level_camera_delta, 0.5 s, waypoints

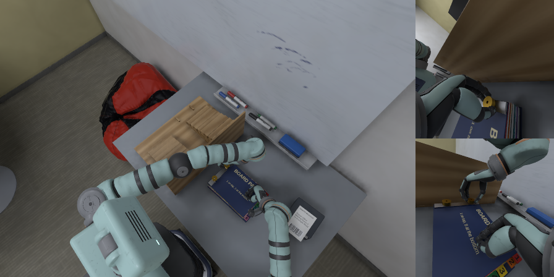R 88 1058 260, -49 87 6, 11 -1 99, 0, tips 13 34 102, 19 41 105, 3 36 100. L 7 1047 393, -4 100 0, 100 4 7, 18, tips 13 -25 104, 20 -55 105, 5 -56 105. Base. Camera 1872, -7 89 45, 100 8 0

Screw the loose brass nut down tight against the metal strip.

R500509498499500500501t499501499i499498499m498507506 L499500500500597500485t500490497i499506499m500506499 B500500500
